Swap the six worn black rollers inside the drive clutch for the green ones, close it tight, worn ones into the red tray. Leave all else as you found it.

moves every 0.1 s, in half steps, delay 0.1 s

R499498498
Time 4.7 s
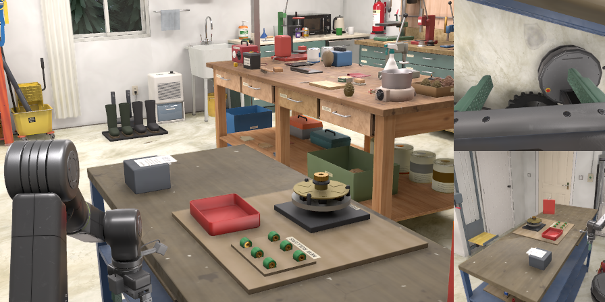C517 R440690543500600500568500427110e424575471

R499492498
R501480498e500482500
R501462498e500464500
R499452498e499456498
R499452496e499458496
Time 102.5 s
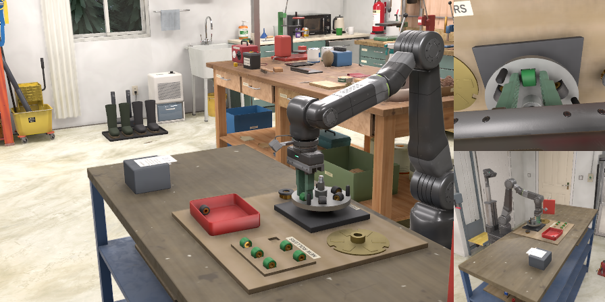C517 R547644613500600500457500590029e628551644

hold
R502470501
R505442503
R521428509
R538430519
R564450531
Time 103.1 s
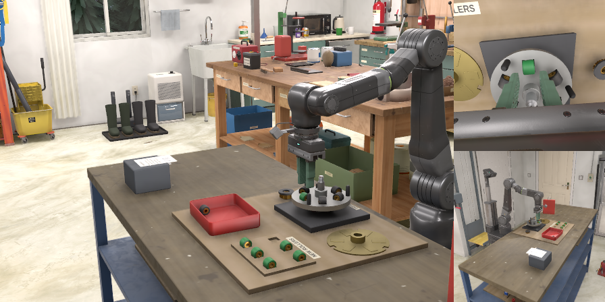C517 R549633614500600500457500590029e632550647

R582478539
R582512537
R566540531
R540558521
R519566510
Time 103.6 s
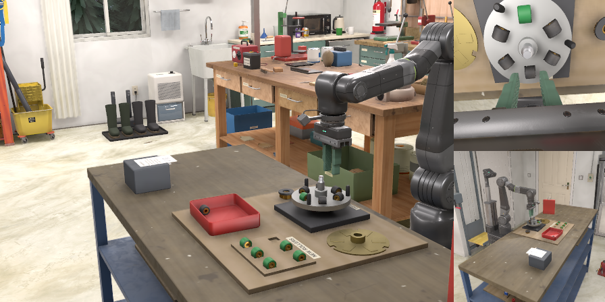C517 R568631623499600500457500590029e650547658

R507556502
R502538499
R500518500
hold
hold
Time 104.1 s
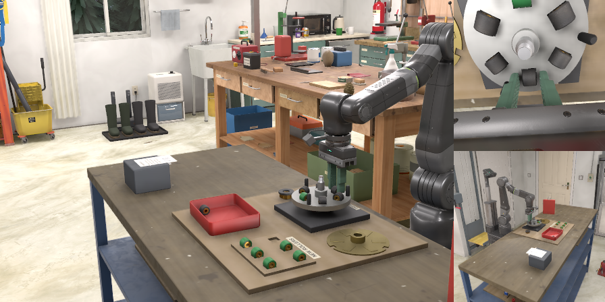C517 R570644624500600500457500590029e648547657

R501498502500500500471
hold
hold
hold
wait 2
R502480499
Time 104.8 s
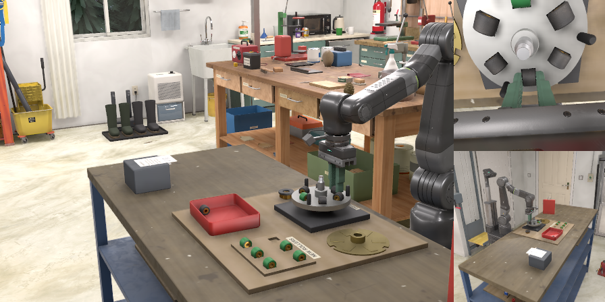C517 R570643624500600500457500590019e649547657

R500454500
R496428499
R485412500
R464422495
R440446491
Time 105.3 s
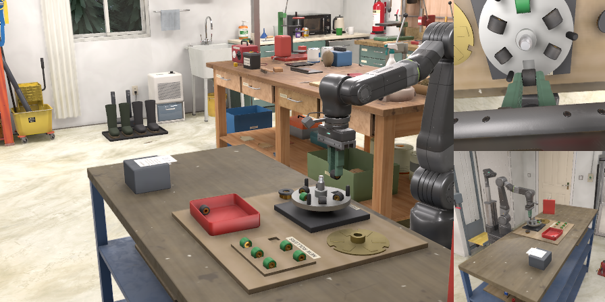C517 R569629624500600500457500590019e652547659

R416480487
R401506486
R395520486
R397526485
R399528485
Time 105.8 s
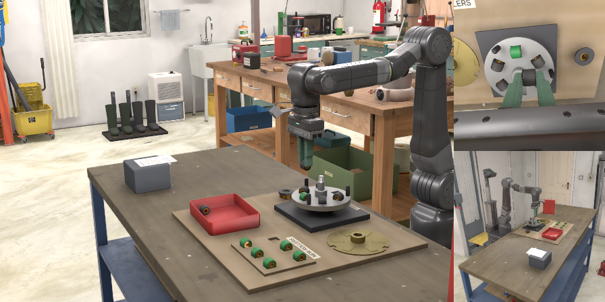C517 R546624621501600500457500590019e632550649

R399528485
R399528487
R399528487
R399528485
R401528486
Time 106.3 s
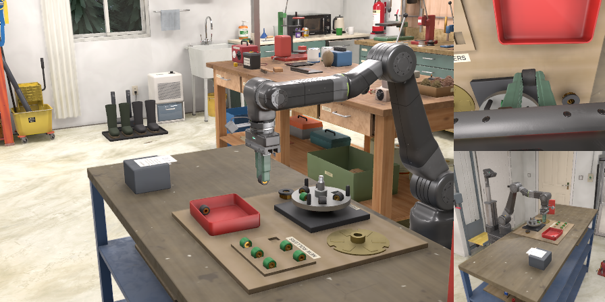C517 R517632616501600500457500590019e606560639

R401528486
R403528486
R415530489
R432534491
R461544494
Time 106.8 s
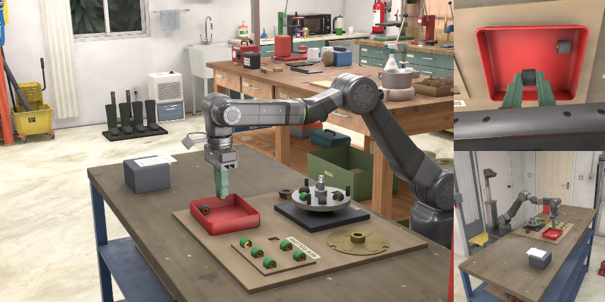C517 R490641612501600500457500590019e581579631

R487556497
R501550502
R502538501500500500510
R502520501
hold
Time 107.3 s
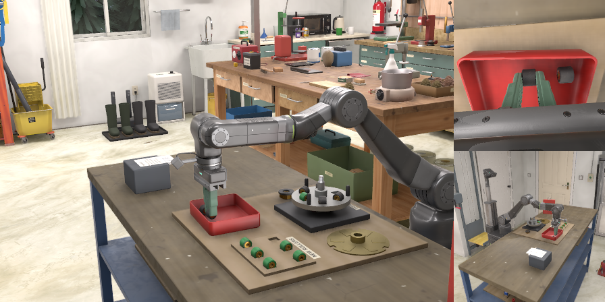C517 R484654611500600500457500590019e575586629

hold
hold
R502498499
hold
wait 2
R502474501
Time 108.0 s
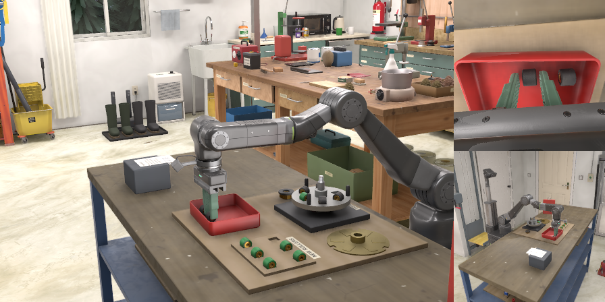C517 R484654611500600500457500590029e575586629

R504452499500500500504
R512454482
R523470461
R537482435
R548490415
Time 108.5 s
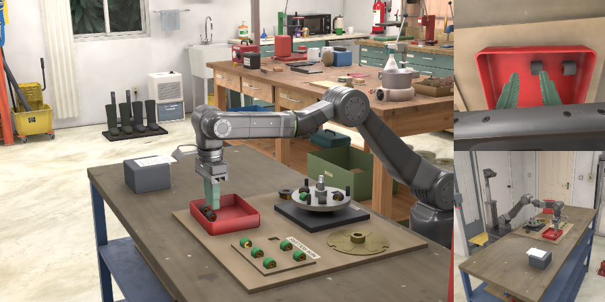C517 R486646607500600500457500590031e577584628

R554496404
R554500404
R552502406
R551502410498502501500
R542500429
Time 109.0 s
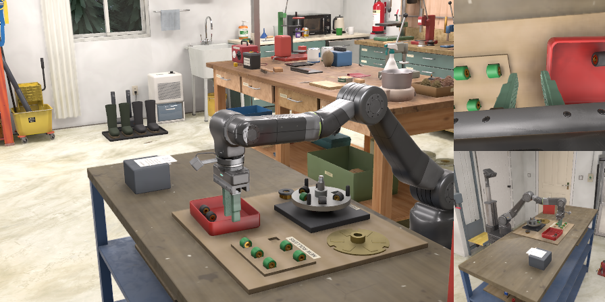C517 R500645582500600500457500590033e586581617

R529498451500500500500
R513500478
R505500495
hold
hold
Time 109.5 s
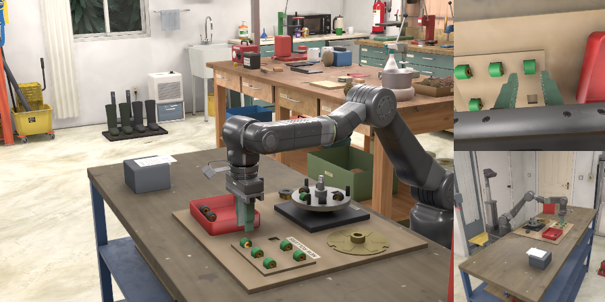C517 R507646570500600500457500590033e589582612

hold
hold
R501498504
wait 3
R501522504
R501546504500502500500
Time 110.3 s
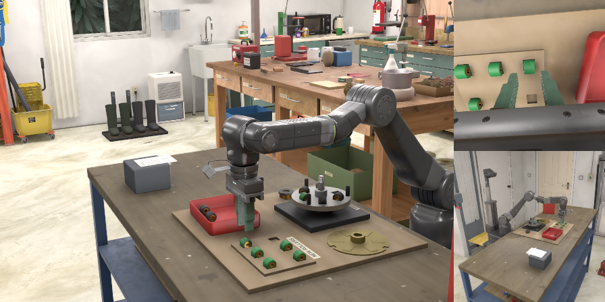C517 R506646570500600500457500590033e589581612

R502548501
R502534501
R502516501
hold
hold
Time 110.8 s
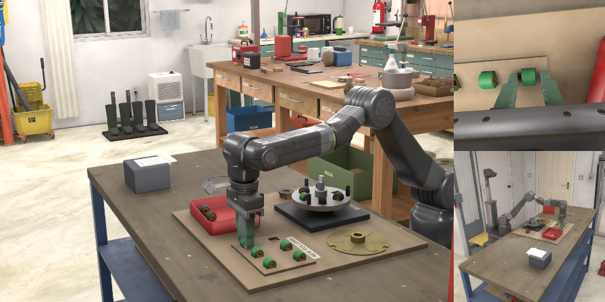C517 R507656570500600500458500591033e588582611

R503498503498500501467
hold
hold
R501498502
hold
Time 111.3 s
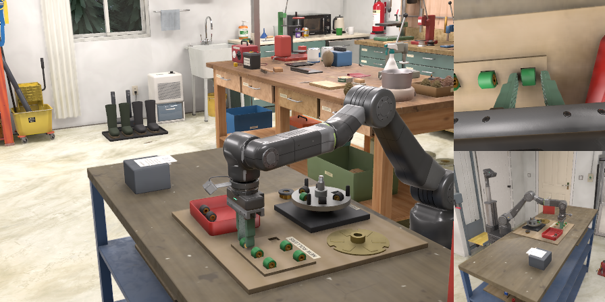C517 R507656570500600500458500591027e589582612

R501498502
hold
hold
R502472501
R503448503
R516444512
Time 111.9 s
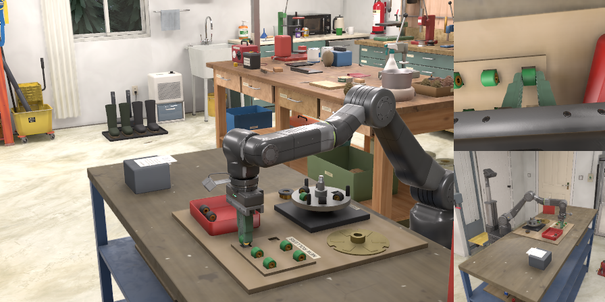C517 R506652570500600500458500591019e589582612

R529454525
R550458543
R567460559
R577460567
R580464568
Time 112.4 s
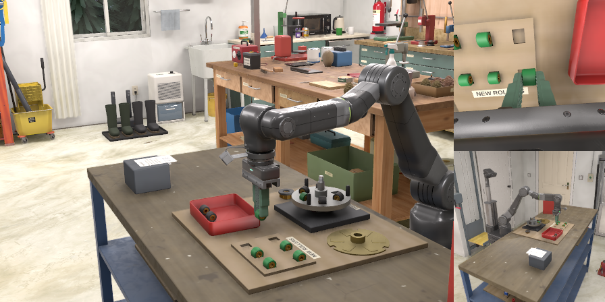C517 R519640580500600499458501591019e599570620

R579466566502498499500
R577466567
R577466567
R579466566
R579466566
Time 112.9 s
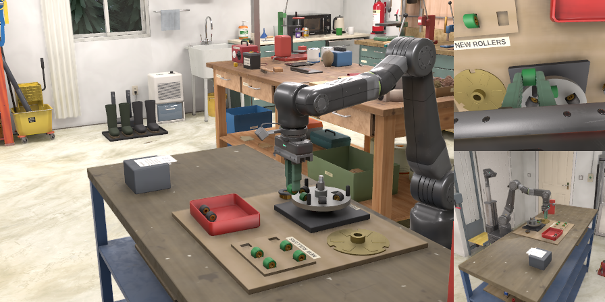C517 R540631599499600500457500590019e620555637

R579466566
R579468566
R577474567
R572494562
R564516554
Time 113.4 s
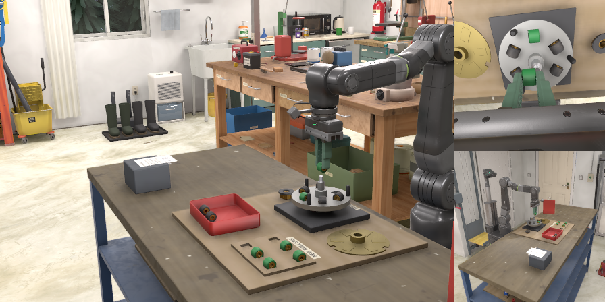C517 R561623617499600500457500590019e643548653

R547548537
R529570524
R511566510
R503548503
R500526500
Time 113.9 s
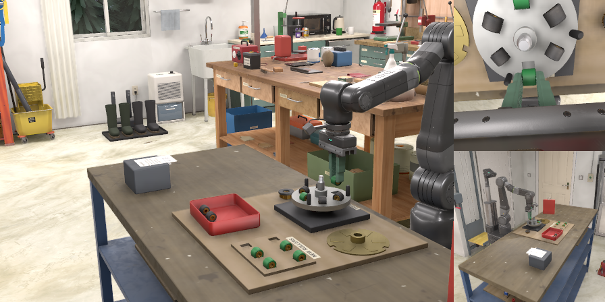C517 R570637625500600500457500590019e651547659

R500508500
hold
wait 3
R499500498
hold
hold
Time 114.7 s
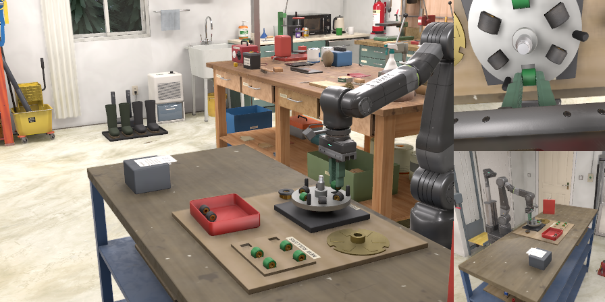C517 R570640624500600500457500590019e650547658

hold
R500506500
R500514500
R501512502
R501506502
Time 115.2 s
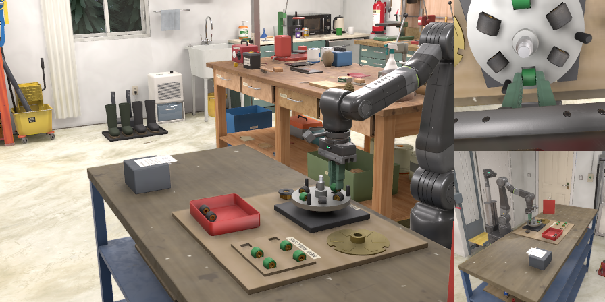C517 R570642624500600500457500590019e649547657

R501506502
R500510500
hold
hold
hold
R500500500500498500510
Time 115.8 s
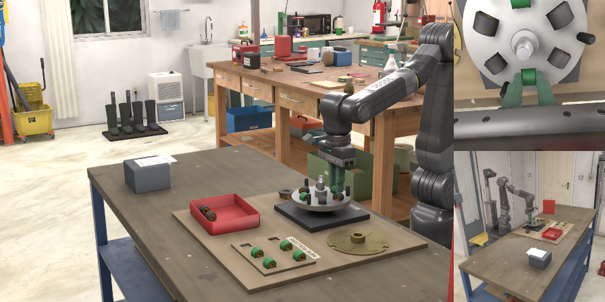C517 R570643624500600500457500590019e648547657

hold
hold
hold
hold
hold
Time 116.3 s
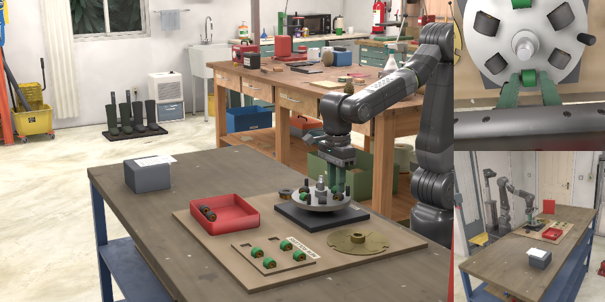C517 R570643624500600500456500590029e648547657

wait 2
R502480499500504500500
R502460499500510500500
R500456492500534500500
R499464482500560500500
R496478468500570500500
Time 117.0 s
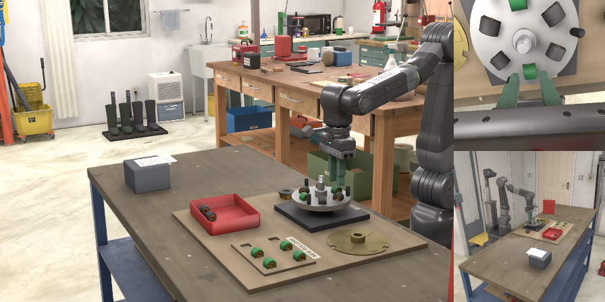C517 R570637624500600500468500595029e650547658

R496490460500572500500
R498504459500572500500
R499514463500570500500
R498528476498562501500
R498538486498550501500
